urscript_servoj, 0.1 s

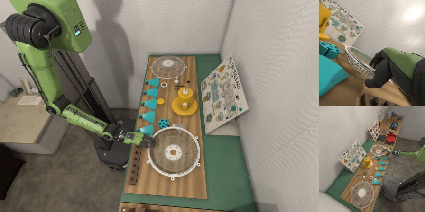R joints -13 13 77 11 14, 465 -257 53, 61 -1 -79, 79 -1 61, 45, tips 15 17 124, 23 77 125, 6 77 125, -10 40 66. Torso joints 929. Base. Camera 666 -596 887, -20 58 -79, 97 24 -7
servoj([-0.2337, 0.2353, 1.3434, 0.1919, 0.2364])
rq_move(135)
set_thumb([0.015, 0.017, 0.124])
set_index([0.023, 0.077, 0.125])
set_middle([0.006, 0.077, 0.125])
set_ring([-0.010, 0.040, 0.066])
set_torso([0.929])
set_base([0.000, 0.000, 0.0000])

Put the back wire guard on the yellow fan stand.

servoj([-0.2209, 0.2304, 1.3209, 0.2015, 0.2325])
set_thumb([0.015, 0.016, 0.124])
